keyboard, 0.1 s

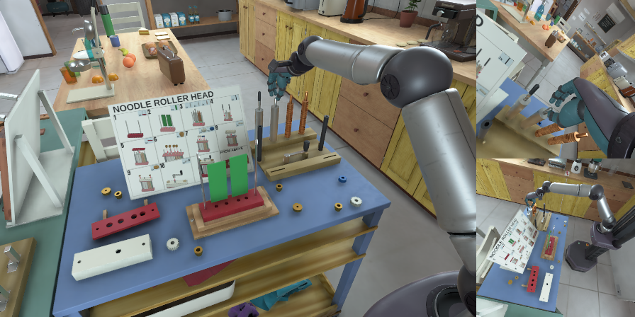R 119 424 903, -7 99 16, -41 -17 89, 15, tips 15 32 124, 23 61 126, 6 62 125, -10 40 66, -21 39 60. Base. Camera 645, -2 61 79, 100 3 0

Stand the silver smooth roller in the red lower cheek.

> f5 x9 thumb 0 2 0 index 0 -2 0 middle 0 -2 0
